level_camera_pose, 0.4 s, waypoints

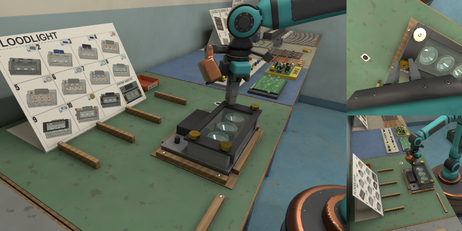R 187 294 682, 0 100 0, 10 0 -99, 24. Camera 388, 2 47 88, 100 -4 0
R547573420500600500510500401024

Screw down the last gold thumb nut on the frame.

R547574420500600500419500442000
